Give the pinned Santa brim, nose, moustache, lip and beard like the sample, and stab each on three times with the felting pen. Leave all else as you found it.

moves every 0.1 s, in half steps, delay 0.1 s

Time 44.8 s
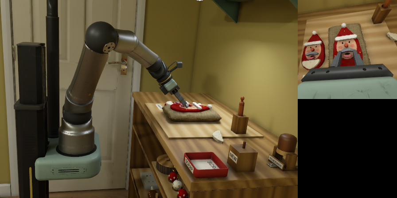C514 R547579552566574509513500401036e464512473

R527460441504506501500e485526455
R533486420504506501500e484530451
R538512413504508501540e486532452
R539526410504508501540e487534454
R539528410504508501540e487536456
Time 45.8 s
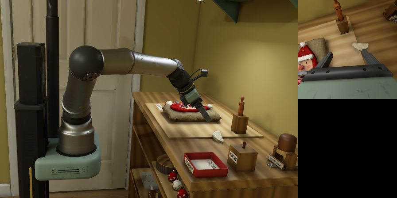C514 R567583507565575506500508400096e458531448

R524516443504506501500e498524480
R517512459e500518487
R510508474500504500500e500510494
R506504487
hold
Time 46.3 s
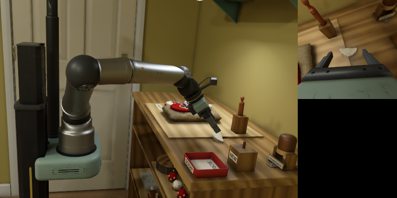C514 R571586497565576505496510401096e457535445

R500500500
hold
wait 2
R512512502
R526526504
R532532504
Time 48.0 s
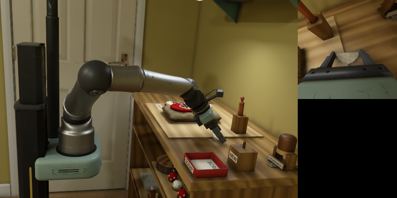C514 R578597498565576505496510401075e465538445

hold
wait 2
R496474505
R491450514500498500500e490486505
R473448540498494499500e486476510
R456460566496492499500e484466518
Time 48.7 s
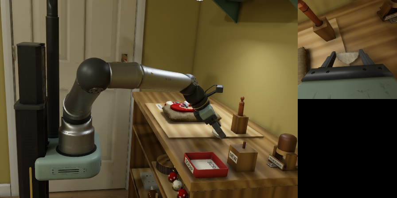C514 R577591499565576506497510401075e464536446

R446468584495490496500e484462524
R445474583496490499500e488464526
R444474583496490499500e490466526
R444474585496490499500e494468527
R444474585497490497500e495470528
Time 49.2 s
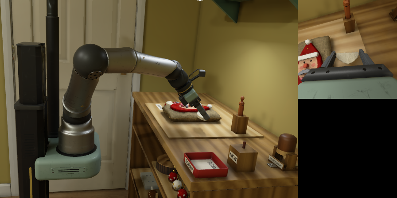C514 R563582520566575508506506400075e460527452

R444474585497490497500e499470531
R444476583496490499500e500470534
R448478580496490499500e502472534
R455486570496490499500e505476531
R464498556496492499500e506480527
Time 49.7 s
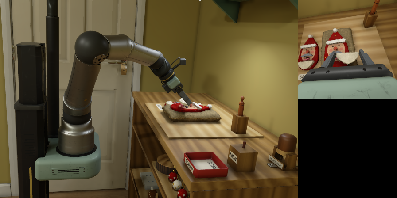C514 R546575545567573512516501401075e460517463

R478510535
R488518517500498500500
R496512505
hold
hold
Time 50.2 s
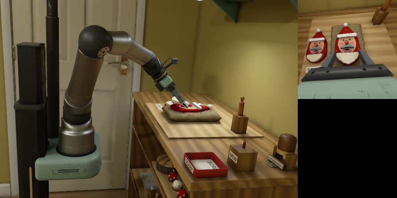C514 R542577551567573513519500402075e461515466

R500500500
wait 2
R502514501500496500500
R506524502
R504526501500496500500
R500522500
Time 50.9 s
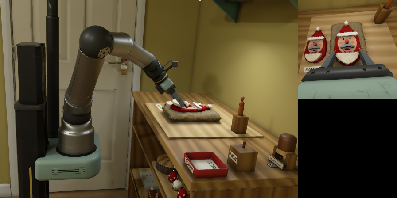C514 R543580552567573514521500402075e461515466

R500514500
R499508502500500500508
Re507504498
R502504501
hold
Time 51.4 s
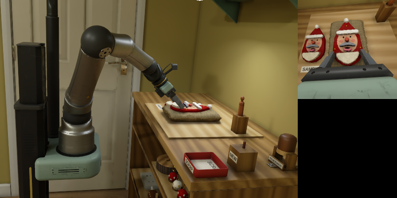C514 R543583552567573515522500402083e462515467

hold
hold
R503474499500502500500
R511450493501504498500
R540454473501514496500e496498501
R572470451501524496500e507494513
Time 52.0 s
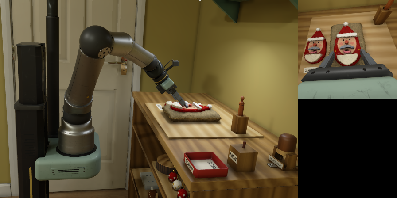C514 R544578551567573514520500402083e461515466

R587484443499528496500e514488523
R588490442500528494460
R591494438500528494460
R589494438500530494468e535494530
R588494440500530494500e542502526
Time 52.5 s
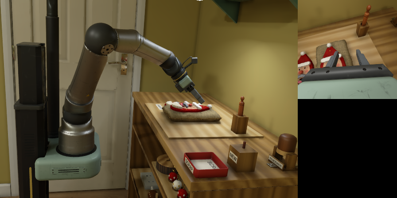C514 R569573534572569495493500400040e468512473

R585496443498528493500e545506525
R573496449497524495500
R559496458499520496500
R543496471499514496500
R528498484499510497500
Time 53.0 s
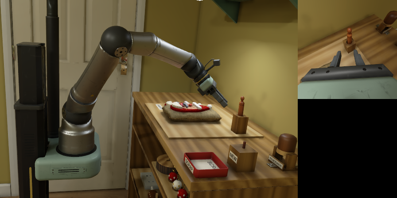C514 R587572521572566479472500404040e477514478

R513500492
hold
hold
hold
hold
R516506495501500498500
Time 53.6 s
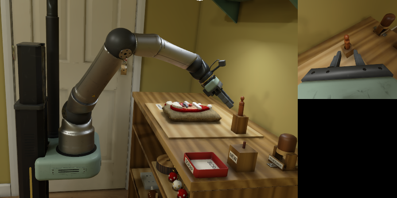C514 R591572519571566476468500405040e479515479

R533514487501500496500
R541516483501500496500
R540512485501500496500
R535510488
R526506489
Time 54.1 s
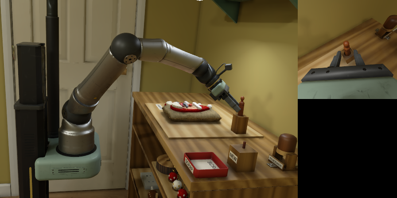C514 R600575516573564476468502405040e486520477

R516502495
R507500498
R503500499
hold
R500500500500500500460
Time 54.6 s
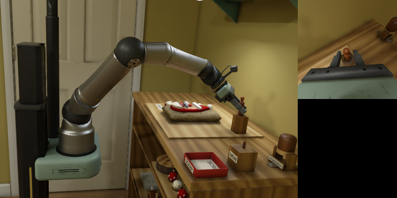C514 R603575515573564476468502405040e488522477

hold
hold
hold
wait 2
R502478501499500504500
R504454501498500506500
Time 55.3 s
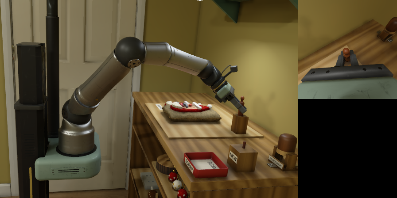C514 R603575515573564476468502405016e487522477

R503428503
R499412504
R488404511500498500500
R476412522500494500500
R453448544500488500500
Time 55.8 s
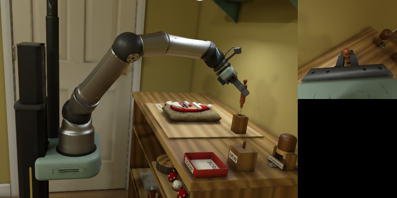C514 R602553517572566477469500405016e483516481

R431488566500482500500e455476496
R422506576500480500500e454478494
R420510575500480500500e455478496
R420510575499480502500e459480498
R423512572499482502500e467486498
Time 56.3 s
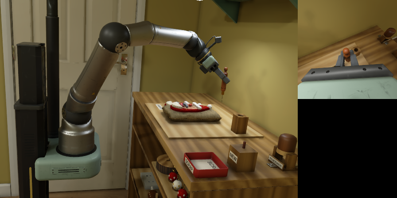C514 R585550533575565487483500401016e473511481

R434518563502484501500
R449522549502486501500
R468524530
R484522516499496502500
R494514506
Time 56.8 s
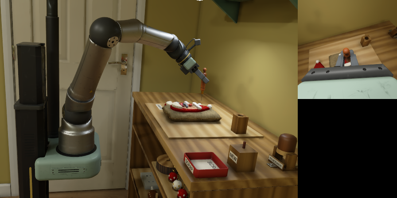C514 R569555548576565498496500400016e466508481

R500506500
hold
hold
hold
R500504500
R502516501
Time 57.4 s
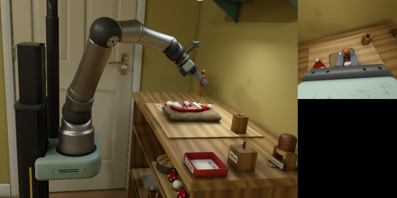C514 R568557548575566498498500400016e466508481

R502546501e510504501
R500562500e514504502
R500508500e503500499
R499442504e490498499
R493442521e494494513
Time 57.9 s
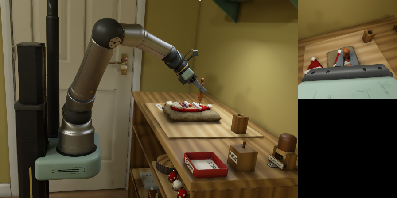C514 R568564549575566498498500400016e468508481

R492476539e504490526
R494504534500500500500
R498524514
R499550504
R499558502
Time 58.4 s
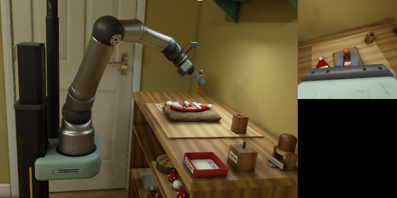C514 R567559555575566498497500400016e468507485

R500504500
R499442504e494500494
R495442522e500496506
R492476539e507492525
R494506534
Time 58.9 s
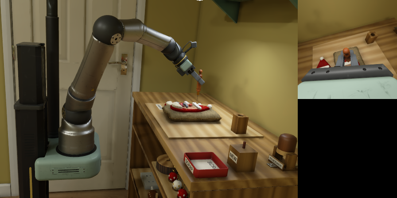C514 R567557557575566498498500400016e468506487

R498524514
R501550503
R499558502
R498504499
R495442496e487500488
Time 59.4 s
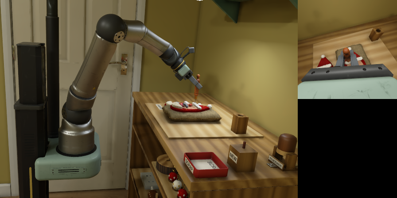C514 R566566561575566498498500400016e469505492

R478442476e475502467
R463478459e464504453
R468504467
R486524485
R497550497
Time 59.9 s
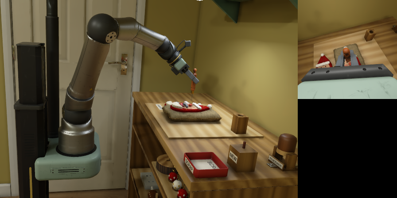C514 R560557555575566498498500400016e463505484

R500558500e507498511
R499504502e503502499
R500442500e493504487
R500448494
R502494492
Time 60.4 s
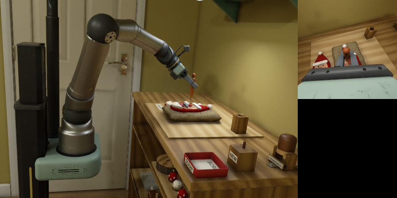C514 R559558555575566498498500400016e463506483

R502542494
R501562498e508498509
R500510500e503500499
R500446500e493502489
R494448500
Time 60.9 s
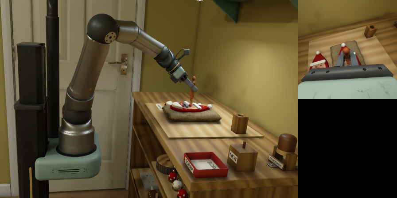C514 R560564554575566498498500400016e463505484

R491492501
R495542503
R497564501e507496513
R499510502e503500499
R500444500e495504488
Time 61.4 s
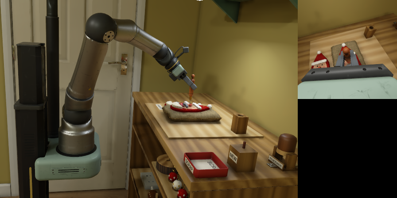C514 R558566554575566498498500400016e462505484

R498444499
R500480500
hold
hold
R485498508
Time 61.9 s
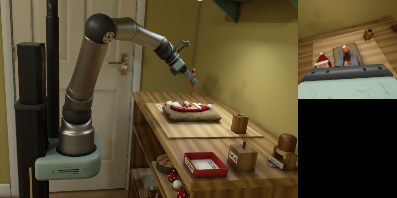C514 R558557554575566498498500400016e462505483

R472498514
R477508512
R490524505
R497550501e504498508
R500558500e507498511
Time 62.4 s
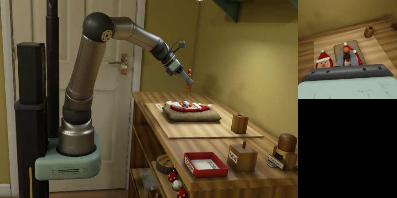C514 R554559556575566498497500400016e460504484

R500504500e503500499
R501442498e497504484
R502442488
R503476482
R503506484
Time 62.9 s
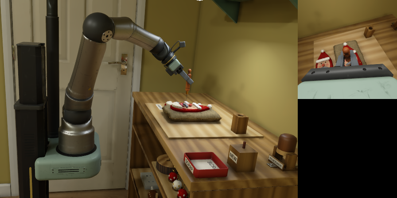C514 R554557555575566498498500400016e460505482

R500526492
R501550498e505500506
R500558500e507498511
R500502500
R501440498
